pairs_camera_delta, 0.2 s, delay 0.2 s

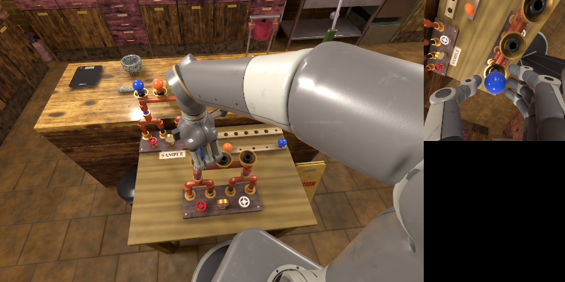R -42 37 618, 0 57 82, 51 71 -49, 55, tips 0 -39 176, 30 37 178, 0 39 178, -30 36 178. Base. Head 32 55. Camera 922, 0 -57 -82

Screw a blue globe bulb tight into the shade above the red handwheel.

position x=+0 y=-1 z=+0 rotation rx=+0.0 ry=-23.3 rz=-33.7 grip=-1 thumb thumb_x=+0 thumb_y=-1 thumb_z=+0 index index_x=+0 index_y=+1 index_z=+0 middle middle_x=+0 middle_y=-1 middle_z=+0 ring ring_x=+0 ring_y=+1 ring_z=+0 | base forward=+0 left=+0 turn_left=+0.0 | head pan=-0.1 tilt=+0.0
